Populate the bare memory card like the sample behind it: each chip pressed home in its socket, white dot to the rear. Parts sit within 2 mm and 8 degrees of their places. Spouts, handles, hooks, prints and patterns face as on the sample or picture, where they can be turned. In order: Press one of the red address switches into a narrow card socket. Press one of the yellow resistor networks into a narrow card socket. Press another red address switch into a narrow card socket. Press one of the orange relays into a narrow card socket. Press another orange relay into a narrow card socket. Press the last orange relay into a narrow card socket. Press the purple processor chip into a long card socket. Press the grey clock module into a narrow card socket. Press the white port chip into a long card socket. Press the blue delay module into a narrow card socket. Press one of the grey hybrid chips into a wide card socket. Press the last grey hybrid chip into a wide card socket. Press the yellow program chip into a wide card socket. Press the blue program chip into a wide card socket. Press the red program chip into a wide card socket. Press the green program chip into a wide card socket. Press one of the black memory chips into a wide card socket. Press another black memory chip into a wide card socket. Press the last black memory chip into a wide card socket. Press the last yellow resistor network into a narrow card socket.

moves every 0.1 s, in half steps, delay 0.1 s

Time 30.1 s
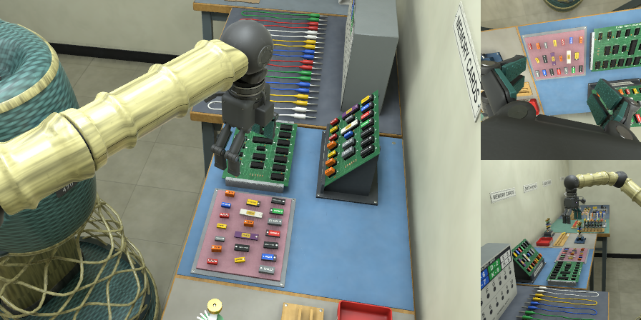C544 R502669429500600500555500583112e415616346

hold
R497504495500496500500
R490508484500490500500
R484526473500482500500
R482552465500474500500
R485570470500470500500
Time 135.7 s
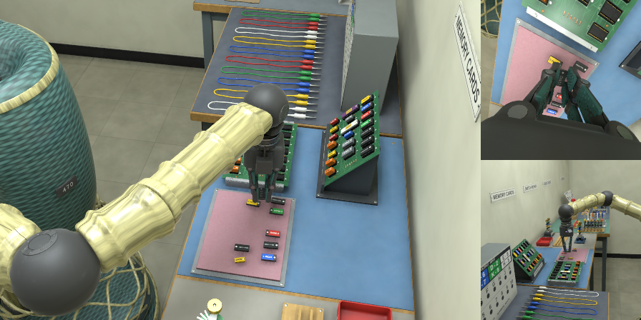C544 R511709444500600499600500491015e438648349

R495498587502592498500
R495498581500594498500
R497504570500596500500
R498512556500598500500
R498518539502596500500
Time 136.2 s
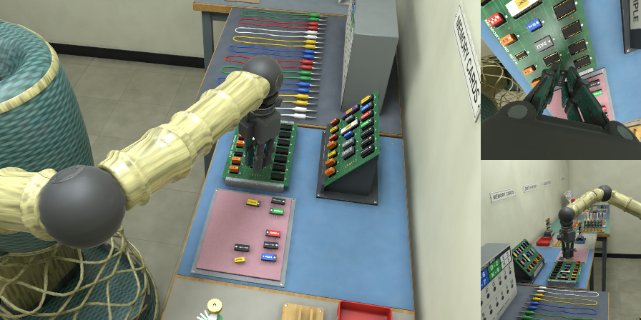C544 R510709467500600499556500417015e445636368

R499520523502590498500
R500516510500572498500
R499508504500546500500
R498502500500522500500
R500500500500508500500
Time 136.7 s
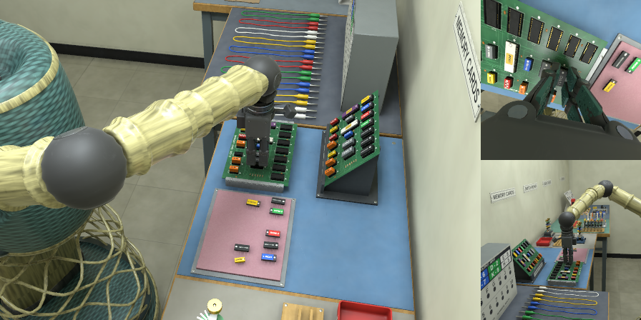C544 R509714473500600500487500401015e445628376

hold
hold
hold
hold
R500504500
R500510500
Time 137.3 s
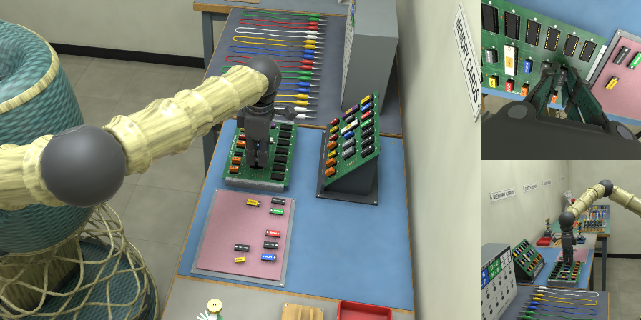C544 R509714473500600500483500401015e445627377

R498514500e505512495
R498518500
R500528500
R500540500
R500544500500500502500
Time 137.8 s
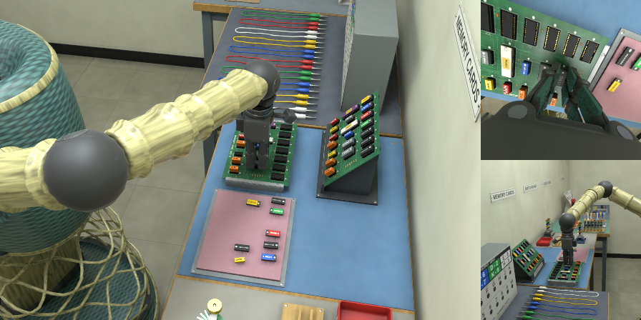C544 R509716473501600500483500401015e445629376

R500540500
R500520500
R500498500
R500494500
R500492500
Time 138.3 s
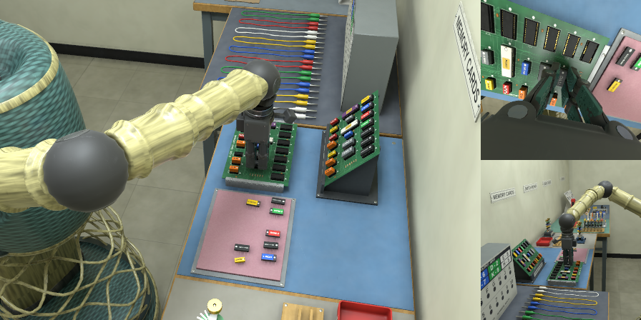C544 R509716473500600500483500401015e445629376

hold
hold
R500492500500500500510
R500494500500500500505
hold
hold
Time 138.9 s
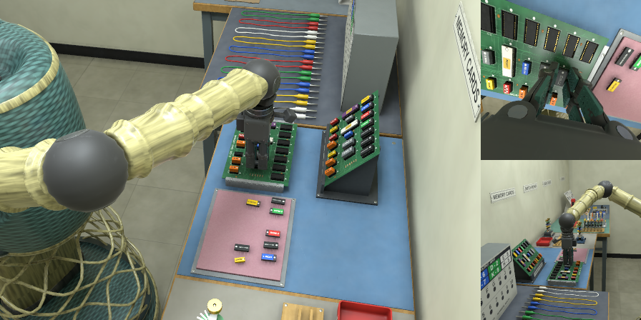C544 R509715473501600500483500401021e445629376

hold
hold
hold
hold
R500492500
R500478500
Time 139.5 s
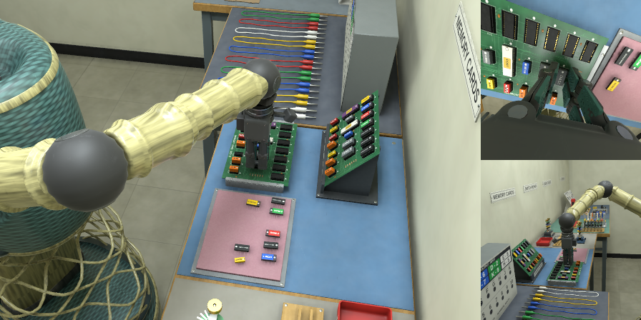C544 R509715473500600500483500401020e445629376

R498474480
R494478444500502500500
R492486416500504500500
R491494404500504500500
R491506412500504502500
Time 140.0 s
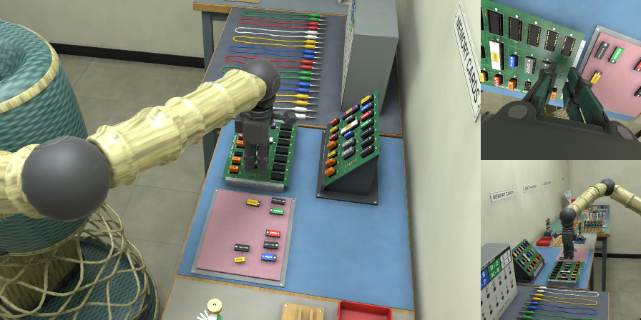C544 R508710462500600500482500402020e439626367

R494518428500506502500
R495524448498506500500
R498526472498504500500
R499520488500504500500
R500512498
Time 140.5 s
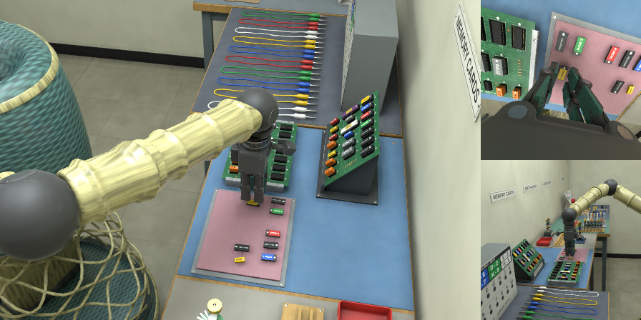C544 R507715445500600500477500403020e432629354

R500504500
hold
hold
hold
hold
hold
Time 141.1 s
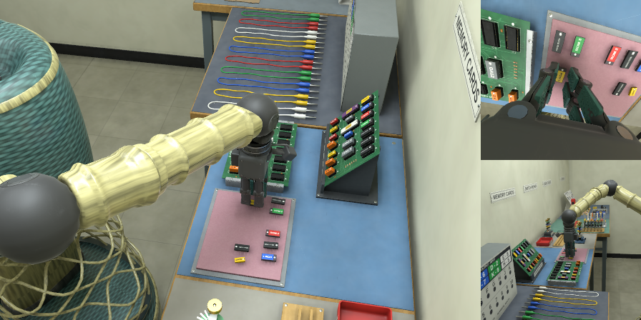C544 R507716445500600500476500403020e433629354

R498510502
R498520502500502500500
R500520500
R500512500
R500506500
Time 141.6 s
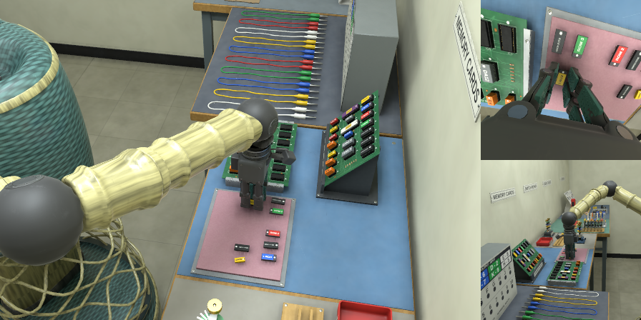C544 R507720445500600500475500403020e434631355

R500502500500500500480
hold
hold
hold
hold
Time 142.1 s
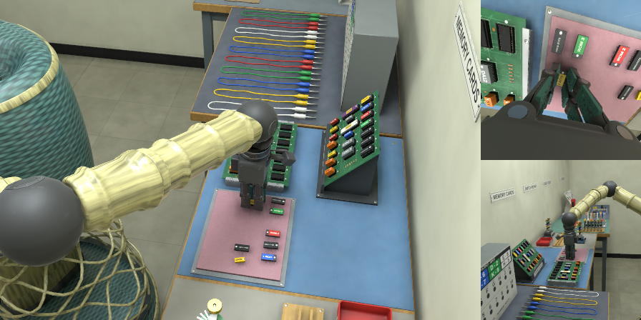C544 R507720445500600500475500403015e434631355

hold
Re502506498
Re506520490
Re509534484
Re508540480
Re511544483
R500492502
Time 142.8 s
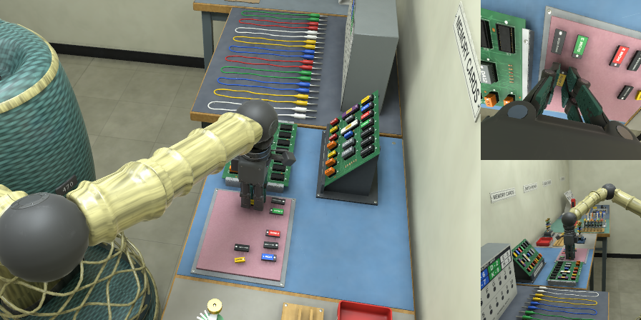C544 R507720445500600500475500403015e435637351

R500478500e500502498
R504462518e505490513
R514450544
R527456578498498500500
R537474604498496500500
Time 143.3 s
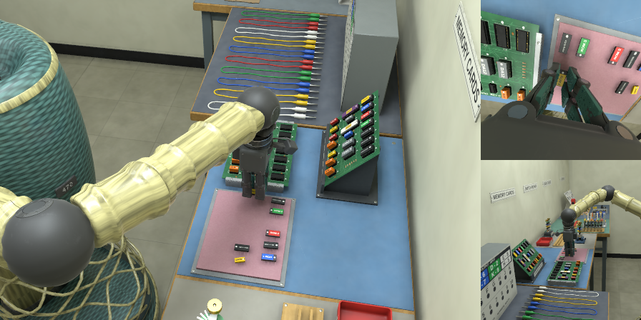C544 R509711451500600500476500403015e440636358

R542490618
R543498620502498498500
R541500620502496498500
R540502618
R538502610502496498500
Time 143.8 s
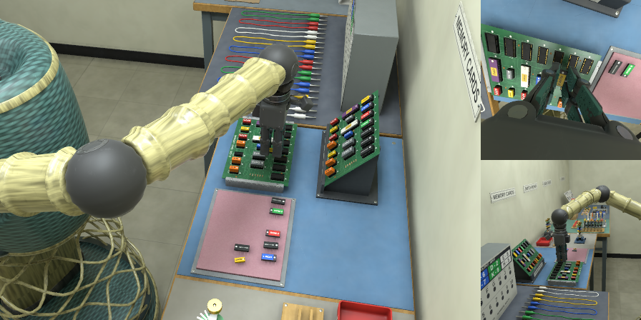C544 R519709480499600500478499402015e452636382

R536500601e536522597
R531504585502498498500
R523514569500496498500
R516520546
R509522523502498498500
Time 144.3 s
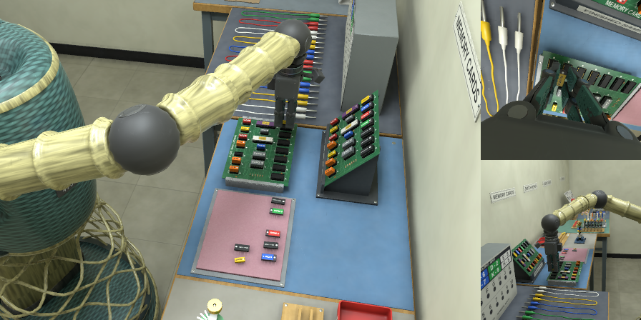C544 R528711507499600499482499402015e461642410

R506516507502498500500
R502510502e507522496
Re507520494
hold
hold
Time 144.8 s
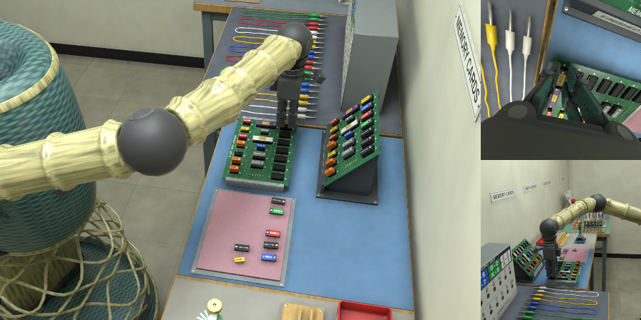C544 R529714509500600500483500401015e463646410

hold
hold
R500504500
R498510500
R498514500
